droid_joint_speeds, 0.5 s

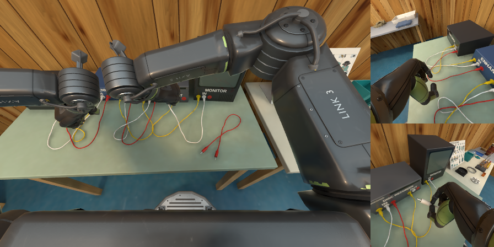R joints 108 -6 -97 97 -105 108 -14, 442 78 1002, 35 20 -91, 49 -87 0, 0, tips 17 37 106, 19 52 108, 6 45 64, -10 43 57, -22 42 52. L joints 127 57 -125 135 -105 110 -2, 383 341 980, 40 8 -91, 19 -98 0, 7, tips 18 -31 107, 18 -63 108, 6 -43 74, -10 -40 66, -22 -39 60. Torso joints 368. Base. Head 0 54. Camera 95 3 1327, 59 0 -81, 0 -100 0

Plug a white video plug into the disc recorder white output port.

[-0.44, 0.03, -0.09, -0.44, -0.23, -0.04, 0.32, 0.99, 0.000, 0.000, 0.000, 0.000, 0.000, 0.000, 0.000, 0.000, 0.000, 0.000, 0.000, 0.000, 0.000, 0.000, 0.000, 0.01, 0.00, 0.01, 0.00, 0.01, 0.01, -0.01, 0.93, 0.000, 0.000, 0.000, 0.000, 0.000, 0.000, 0.000, 0.000, 0.000, 0.000, 0.000, 0.000, 0.000, 0.000, 0.000, -0.005, 0.000, 0.000, 0.000, 0.00, 0.00]
